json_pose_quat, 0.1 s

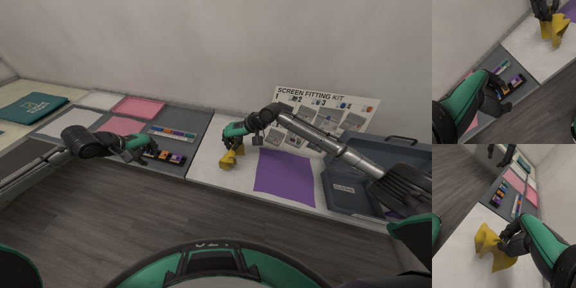R 461 -85 138, 1 -1 -100, 37 93 0, 1, tips 14 35 125, 21 51 126, 4 51 126, -13 47 122, -28 49 109. L 405 225 165, 0 0 -100, -91 42 0, 30, tips 15 -25 124, 21 -70 125, 4 -69 126, -13 -70 122, -28 -72 109. Base. Camera 93 -4 604, 64 -3 -77, -5 -100 0
{"right": {"position": [0.461, -0.085, 0.138], "rotation": [0.007, 0.189, 0.982, -0.002], "gripper": 0.001, "thumb": [0.014, 0.035, 0.125], "index": [0.021, 0.051, 0.126], "middle": [0.004, 0.051, 0.126], "ring": [-0.013, 0.047, 0.122], "little": [-0.028, 0.049, 0.109]}, "left": {"position": [0.405, 0.225, 0.165], "rotation": [0.003, 0.537, -0.844, 0.001], "gripper": 0.030, "thumb": [0.015, -0.025, 0.124], "index": [0.021, -0.070, 0.125], "middle": [0.004, -0.069, 0.126], "ring": [-0.013, -0.070, 0.122], "little": [-0.028, -0.072, 0.109]}, "base": [0.000, 0.000, 0.000]}

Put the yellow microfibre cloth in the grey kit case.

{"right": {"position": [0.457, -0.093, 0.156], "rotation": [0.004, 0.189, 0.982, -0.002], "gripper": 0.000, "thumb": [0.016, 0.052, 0.119], "index": [0.020, 0.044, 0.122], "middle": [0.004, 0.047, 0.124]}, "left": {"ring": [-0.013, -0.069, 0.122]}}
